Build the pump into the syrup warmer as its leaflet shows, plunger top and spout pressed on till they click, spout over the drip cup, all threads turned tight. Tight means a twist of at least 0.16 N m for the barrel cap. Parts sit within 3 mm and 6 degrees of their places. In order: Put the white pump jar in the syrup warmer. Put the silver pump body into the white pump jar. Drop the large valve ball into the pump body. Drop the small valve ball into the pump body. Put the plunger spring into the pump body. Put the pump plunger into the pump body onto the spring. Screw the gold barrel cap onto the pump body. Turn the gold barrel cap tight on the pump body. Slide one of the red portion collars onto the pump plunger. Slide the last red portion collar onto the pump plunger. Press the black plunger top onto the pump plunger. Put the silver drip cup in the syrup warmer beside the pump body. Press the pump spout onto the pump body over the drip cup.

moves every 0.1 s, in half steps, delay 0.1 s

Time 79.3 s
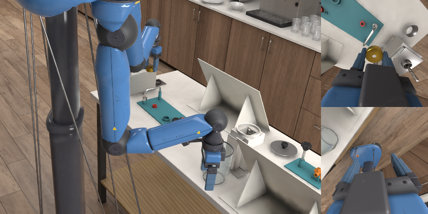C530 R551723520500600500502500400094e474686518 L497721738501600500415501552047e480679660

L436452563499478502500
L436456563502476501500
L438462562502478501500
L442468557500480500500
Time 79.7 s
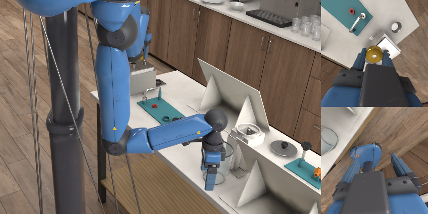C530 R551723520500600500502500400094e474686518 L483711752500600500407500537047e476673674

L453476544500484500500
L469484531502490501500
L485492516
hold
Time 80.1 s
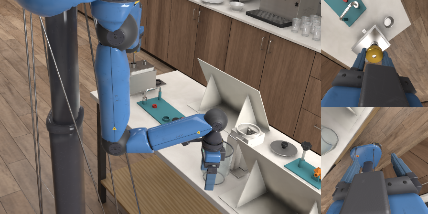C530 R551723520500600500502500400094e474686518 L474706761500600500404500527047e473666683

hold
hold
hold
L503506510
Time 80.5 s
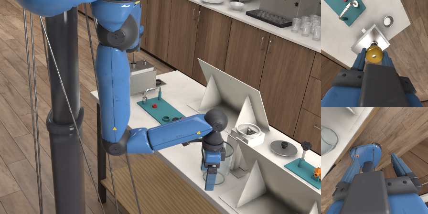C530 R551723520500600500502500400094e474686518 L474706761500600500404500527047e472666684

L506514519
L506516519
L504516512500498500500
L502516505
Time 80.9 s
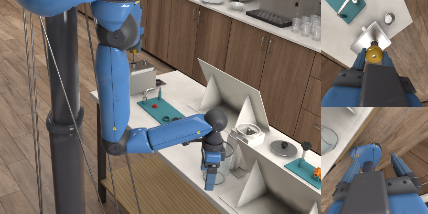C530 R551723520500600500502500400094e474686518 L475709765500600500404500527047e473664686

L502516501
L501520498
L498526499
L498536499
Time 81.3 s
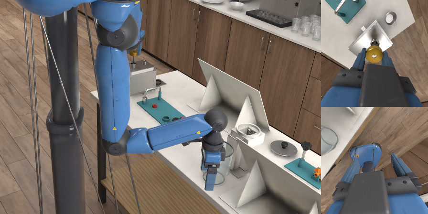C530 R551723520500600500502500400094e474686518 L475715765500600500403500526047e473664686

L498542499
L500540500
L500534500
L501526498
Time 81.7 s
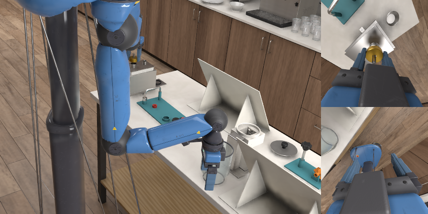C530 R551723520500600500502500400094e474686518 L475724765500600500403500526047e473664686

L499518497
L498516499
L500516500
L500510500
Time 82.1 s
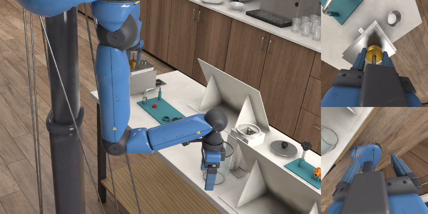C530 R551723520500600500502500400094e474686518 L475728765500600500403500526048e473664685

hold
hold
L500502500500546500500
L500502500500594500500
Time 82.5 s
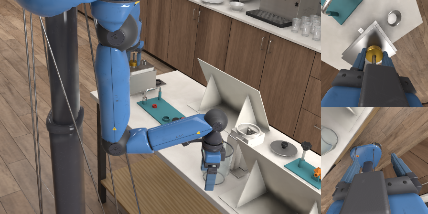C530 R551723520500600500502500400094e474686518 L475728765500600500408500540047e473664686

L500502500500608500500
L500502500500608500500
L501502498500608500500
L501502498500608500500
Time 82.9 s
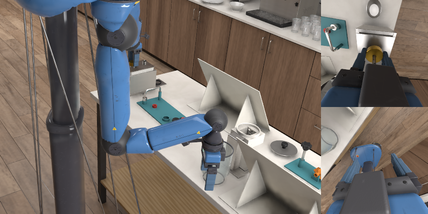C530 R551723520500600500502500400094e474686518 L475728765500600500468500595047e473664685

L501502498500608500500
L501502498500608500500
L501502498500606500500
L501502498500608500500
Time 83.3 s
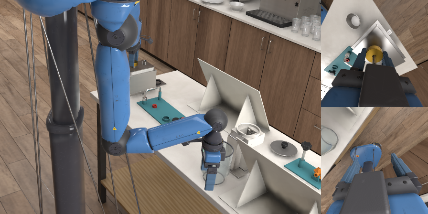C530 R551723520500600500502500400094e474686518 L475728765500600500539500592047e473664685

L501502498500608500500
L501502498500606500500
L501502498500608500500
L501502498500608500500
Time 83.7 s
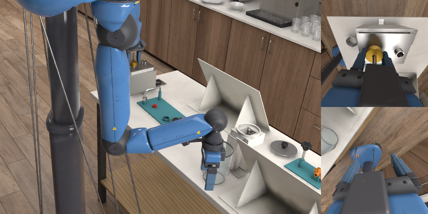C530 R551723520500600500502500400094e474686518 L475728765500600500594500534047e473664685

L501502498500608500500
L501500498500608500500
L501500498498608499500
L501500498498606499500
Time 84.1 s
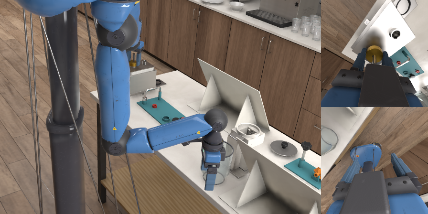C530 R551723520500600500502500400094e474686518 L475728765500600500588500453047e473664685

L501500498500606500500
L501500498500608500500
L501500498500608500500
L501500498500608500500
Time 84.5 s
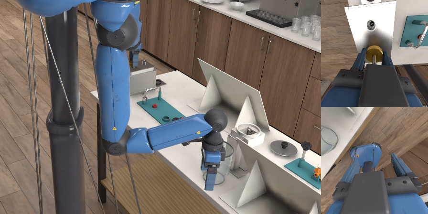C530 R551723520500600500502500400094e474686518 L475728765500600500525500403047e473664686

L500500500500608500500
L500500500500608500500
L500500500500608500500
L500500500500606500500
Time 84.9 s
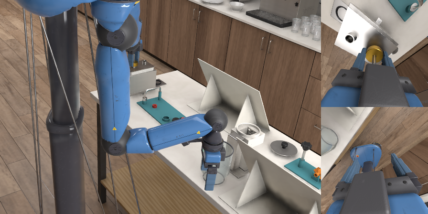C530 R551723520500600500502500400094e474686518 L475728765500600500436500423047e473664686

L500500500500606500500
L500500500500600500500
L500500500500562500500
hold
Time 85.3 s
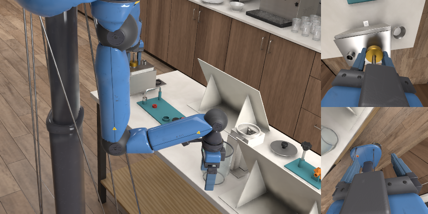C530 R551723520500600500502500400094e474686518 L475728765500600500403500477047e473664685

hold
L500500500500500500500
L500500500500500500513
hold
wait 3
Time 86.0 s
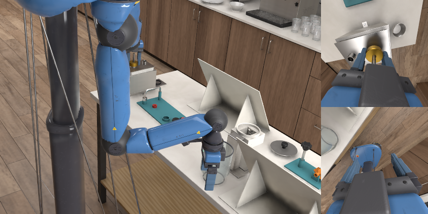C530 R551723520500600500502500400094e474686518 L475728765500600500402500481048e473664685

hold
L500498500500494500500
L500498500500454500500
L500500500500412500500
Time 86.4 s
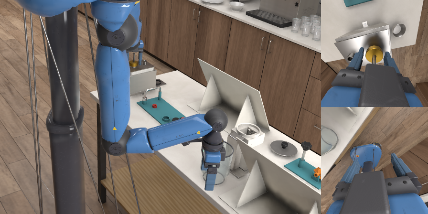C530 R551723520500600500502500400094e474686518 L475729765500600500402500479060e473664685

L500500500500396500500
L500498500500394500500
L500498500500392500500
L500500500500392500500
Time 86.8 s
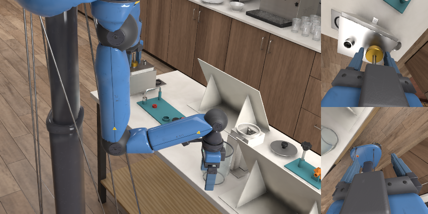C530 R551723520500600500502500400094e474686518 L475728765500600500442500418060e473664685

L498500499500392500500
L498500499500392500500
L501500498500394500500
L501500498500394500500
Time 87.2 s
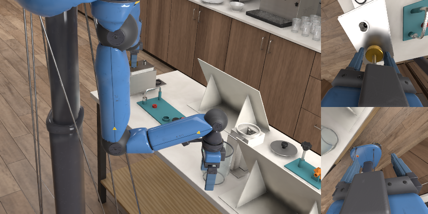C530 R551723520500600500502500400094e474686518 L475728765500600500522500403060e473664685

L500500500500392500500
L500500500500392500500
L500498500500392500500
L500498500500392500500
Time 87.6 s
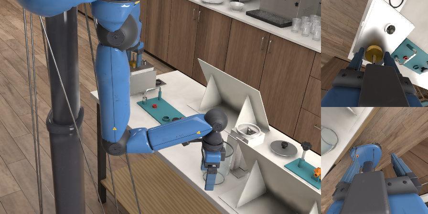C530 R551723520500600500502500400094e474686518 L475729765500600500587500451060e473664685

L500500500500394500500
L500500500500394500500
L500498500500392500500
L500498500500392500500
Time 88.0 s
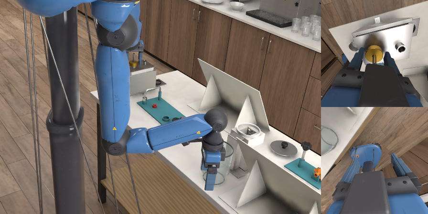C530 R551723520500600500502500400094e474686518 L475729765500600500595500531060e473664686

L500500500500392500500
L500500500500392500500
L500500500500394500500
L498500499500394500500
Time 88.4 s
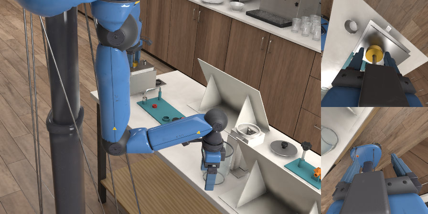C530 R551723520500600500502500400094e474686518 L475728765500600499531501595060e473664686

L498500499502392501500
L500498500502400501500
L500498500500440500500
L500500500500480500500
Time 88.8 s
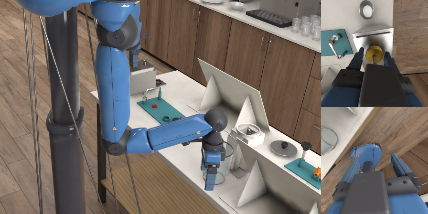C530 R551723520500600500502500400094e474686518 L475728765500600500457500590060e473664686

hold
L501500498500500500481
hold
hold
hold
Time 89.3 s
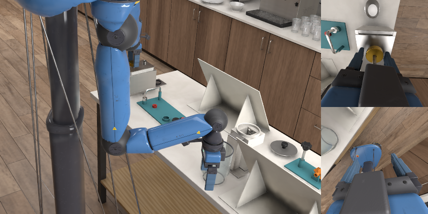C530 R551723520500600500502500400094e474686518 L475729765500600500454500589060e473664685

hold
hold
L500500500500502500500
L500500500500516500492
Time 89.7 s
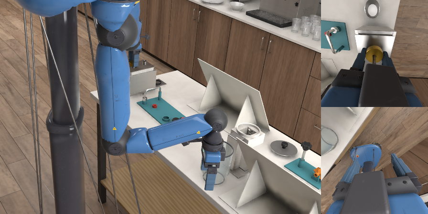C530 R551723520500600500502500400094e474686518 L475729765500600500454500589048e473664686

L500502500500536500500
L500502500500566500500
L500502500500592500500
L500502500500602500500
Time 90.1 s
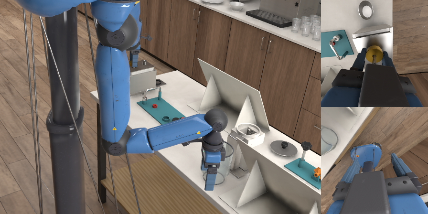C530 R551723520500600500502500400094e474686518 L475729765500600500482500598048e473664686

L500502500500604500500
L500502500500606500500
L500502500498604499500
L500502500498604499500
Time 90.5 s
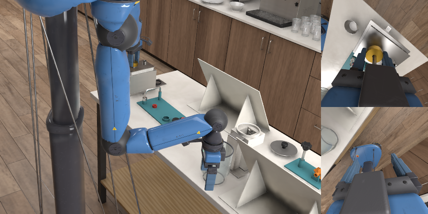C530 R551723520500600500502500400094e474686518 L475729765500600500558500581048e473664685

L500502500500604500500
L500502500500604500500
L500502500500606500500
L500502500500604500500
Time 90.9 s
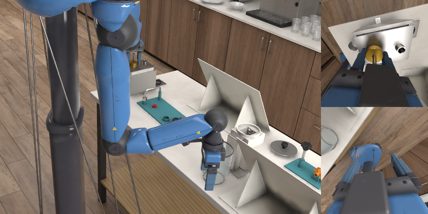C530 R551723520500600500502500400094e474686518 L475729765500600500600500504048e473664686

L500500500500604500500
L500500500500604500500
L500500500498604499500
L500500500500604500500
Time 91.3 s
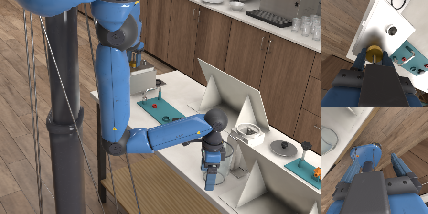C530 R551723520500600500502500400094e474686518 L475729765500600500579500439048e473664685

L500500500500604500500
L500500500498604499500
L500500500500606500500
L500500500500606500500
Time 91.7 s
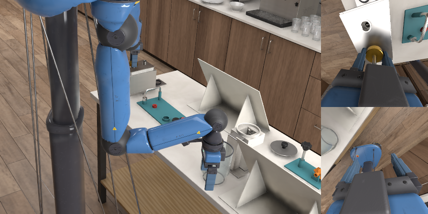C530 R551723520500600500502500400094e474686518 L475729765500600500510500401048e473664686

L500500500498604499500
L500500500500604500500
L500500500500604500500
L500500500500604500500
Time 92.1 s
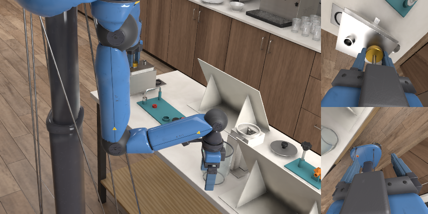C530 R551723520500600500502500400094e474686518 L475729765500600500435500424048e473664685

L500500500500596500500
L500500500500560500500
hold
hold
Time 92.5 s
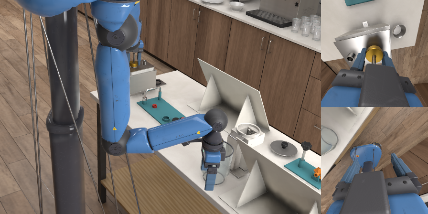C530 R551723520500600500502500400094e474686518 L475729765500600500402500481048e473664685

hold
L500500500500500500512
hold
hold
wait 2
